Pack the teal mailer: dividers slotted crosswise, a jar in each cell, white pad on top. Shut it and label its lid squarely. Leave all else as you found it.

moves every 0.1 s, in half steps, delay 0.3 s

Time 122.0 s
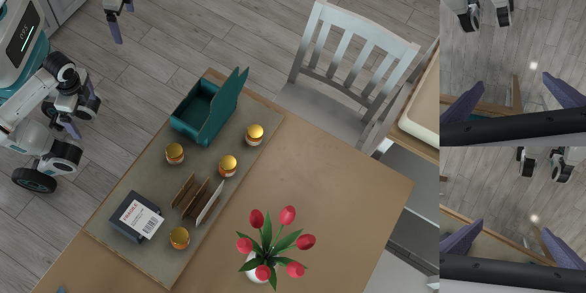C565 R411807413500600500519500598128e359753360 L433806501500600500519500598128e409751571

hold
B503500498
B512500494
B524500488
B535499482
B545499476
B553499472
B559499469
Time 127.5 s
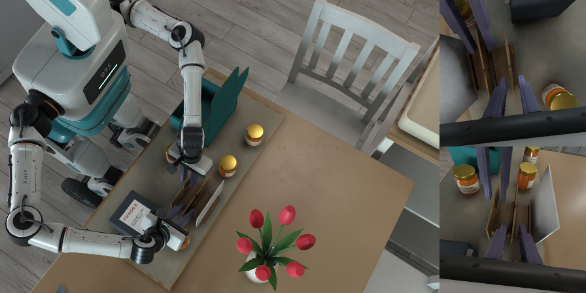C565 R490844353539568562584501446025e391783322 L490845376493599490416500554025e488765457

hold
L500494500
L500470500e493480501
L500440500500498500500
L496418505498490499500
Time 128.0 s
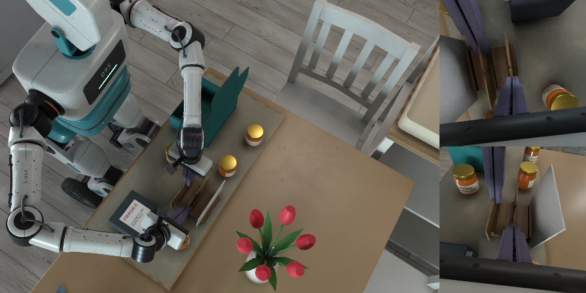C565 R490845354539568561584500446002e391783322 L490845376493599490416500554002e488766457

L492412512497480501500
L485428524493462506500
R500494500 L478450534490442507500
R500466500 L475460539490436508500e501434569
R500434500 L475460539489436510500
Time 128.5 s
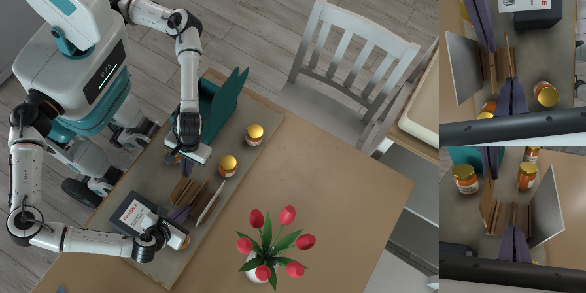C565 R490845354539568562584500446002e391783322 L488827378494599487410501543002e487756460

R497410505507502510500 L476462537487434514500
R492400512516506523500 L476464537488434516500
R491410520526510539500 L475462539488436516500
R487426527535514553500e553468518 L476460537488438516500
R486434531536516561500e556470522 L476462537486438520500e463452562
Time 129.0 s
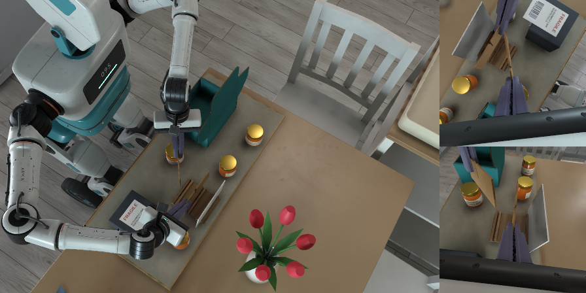C565 R490829354537568563583507445002e390779322 L482816388497596473402493484002e487739479

R487436529533518562500e552478522 L476464537485438522500
R485438528531518561500e544484520 L475462539487438523500
R486442526529520562500 L475462539486440525500e466470564
R487444527525520565500 L474462537486440526500e484486568
R487446529523520564500 L477464536486442526500e496500566
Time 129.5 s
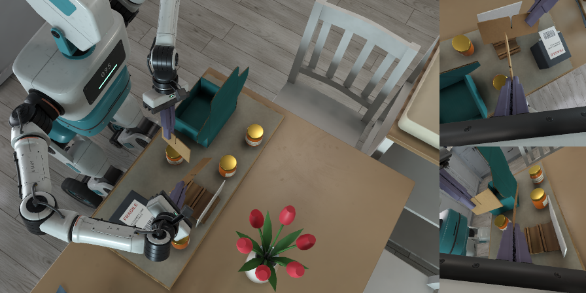C565 R486809362514559580556562445002e403771327 L475805399501591459431471434002e478725497

R487448527523520564500 L481470531486452525500e502508558
R486448526523520566500 L485476524489464519500e505510546
R486450526520520566500 L491486514495478511500e503506523
R486450526521520565500 Le502502505
R486452526523520566500
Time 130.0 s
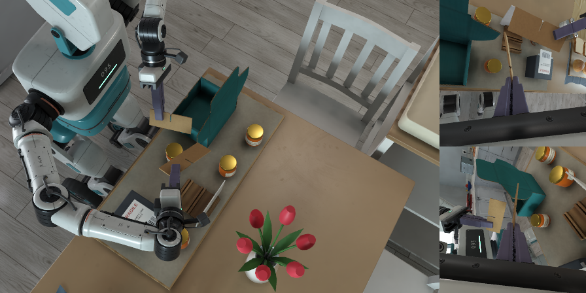C565 R482793369499542591497591458002e411767331 L469795408504585448480450416002e473722515

R486454526523520566500
R486454526524518566500
R487454527525516565500
R487456527528516564500e459506483
R486456526528516564500
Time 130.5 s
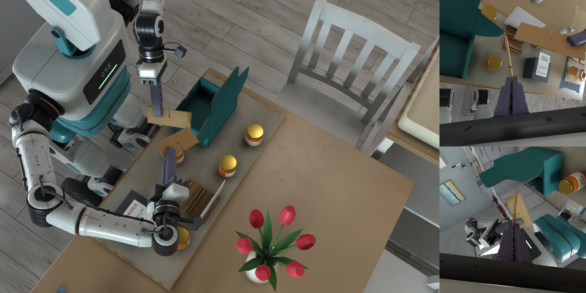C565 R478780377498520598437576483002e408765331 L468794409505585447487448415002e474723518

R485454528531514563500
R486460531534510560500
R491480544533508553500
R497504558525508540500e466524487
R502528567514504522500
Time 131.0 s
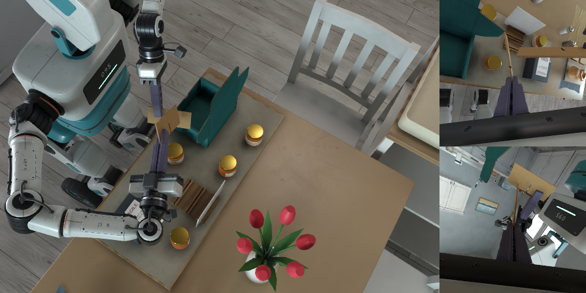C565 R475767385508493599404527509002e396765326 L468794409505585447487448415002e474723518

R507546567
R511548562499500502500
R509540553
R504524530
hold
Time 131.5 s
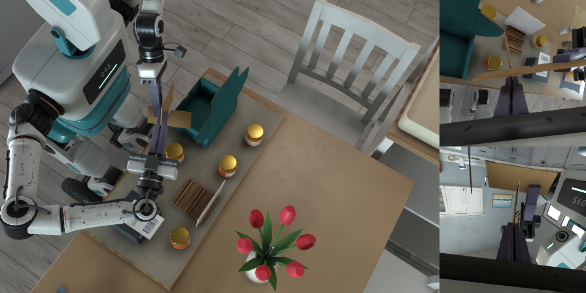C565 R475774403515480597401500515002e393771324 L468794409505585447487448415002e474723518

hold
R500500500
R500500500501500498500
R500506496
R500510491503500499500
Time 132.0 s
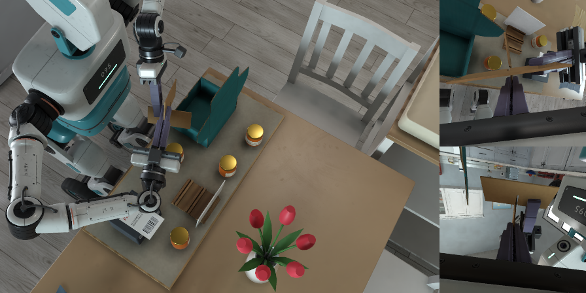C565 R476777407515480597401500516002e395772324 L468794409505585447486448415002e474723518

R501514489503500499500
R499516488501500498500
R498526486
R498532481
R497538477
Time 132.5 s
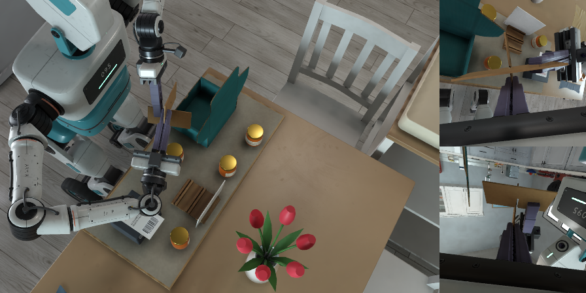C565 R476779405515479597401501516002e395774324 L468794409505585447487448415002e474723518

R495538478e503510499
R498534481
R500524487
R499512493
hold
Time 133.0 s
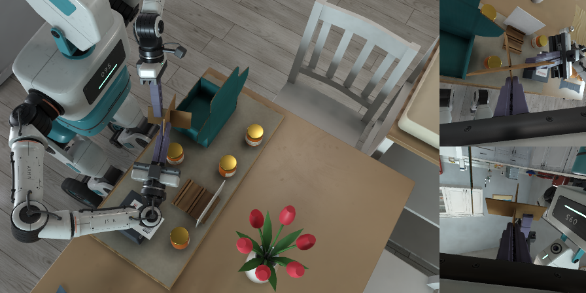C565 R475789400515478596401501516002e395777323 L468794409505585448487448415002e474723518

hold
R500500500500500500516
hold
hold
hold
R499504484
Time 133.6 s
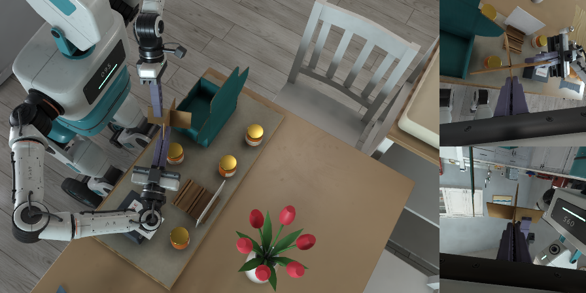C565 R475791398515479597401501516002e395778323 L468794409505585447486448415002e474723518

R493510453498500499500
R493518435490500484500
R497522435473500459500
R503522446460500438540e509484504 L508510512505504498500
R507520457457498427540 L522524534514510493500e532522508
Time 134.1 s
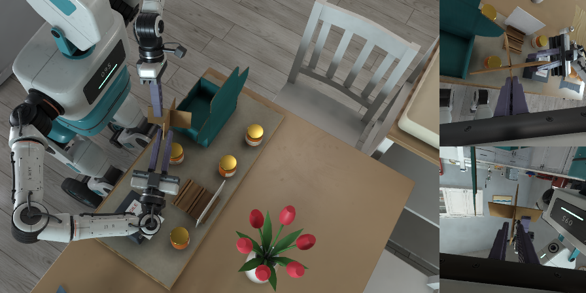C565 R474792394515479597401501516018e394779323 L468794409505585447487448415002e474723518

R509522462456492424540 L537540554520516490500
R508522464456488423540 L548550568527520488500
R508520464459482422530 L549554575531522486500
R508520464461476422500 L551554576533524486500
R509520467463472423500e520484509 L551556576532524488500
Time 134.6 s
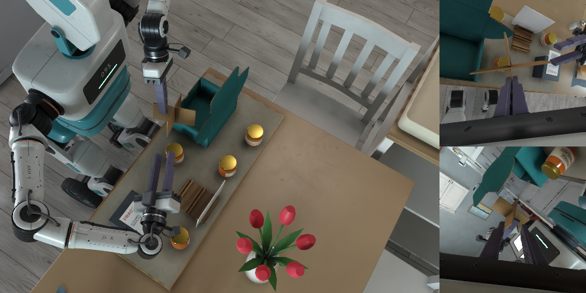C565 R475798379509507599419558503046e396776324 L473799416505589455478457412002e479727520

R509520467463468423500 L551556576533524491500
R507518466464464426500 L548558568530522492500
R507520466465460427500 L544566553525518494500
R507520466466456429500 L533576533517512497500e519516482
R507520466466454431500e506486505 L519580511e521514474
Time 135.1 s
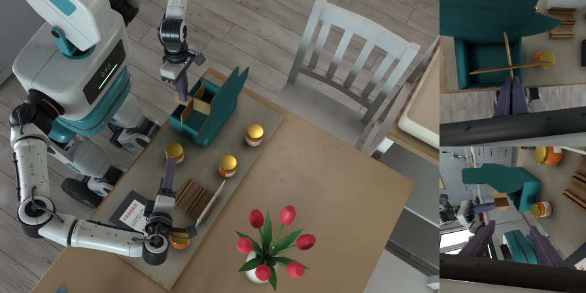C565 R477804369504540592483591461076e401773326 L487815437508598481454487412002e486733523

R506518468467450434500e500484504 L510578498
R506518468466446436500 L503574497e532532479
R507520466465444438500 L501562498e532538488
R507518466466442440500 L501544498e519526491
R507520466464440444500 L501524498498500499516
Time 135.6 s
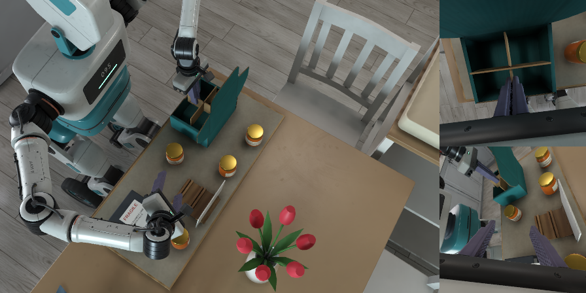C565 R479810359504568573565554446076e403770327 L495837445509599494446500416002e494741517

R507520466463438447500 L500508500
R507518466461436451500
R507520466457434454500
R508520464457434456500
R508520464456434462500e472498494 L500500500
